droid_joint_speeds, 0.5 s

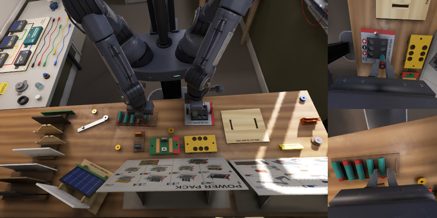R joints -27 45 -15 116 -20 26 38, 393 -103 884, 0 0 -100, 8 100 0, 25. L joints -8 33 6 117 -36 40 -49, 393 134 940, 0 0 -100, 100 -4 0, 17. Torso joints 576. Base. Camera 787 77 1659, -49 -10 -87, 0 99 -11

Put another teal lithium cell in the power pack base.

[0.01, 0.06, -0.01, -0.01, 0.00, -0.06, 0.00, 0.77, 0.00, 0.07, -0.04, 0.01, -0.05, -0.09, 0.04, 1.00, 0.000, 0.000, 0.000, 0.000]
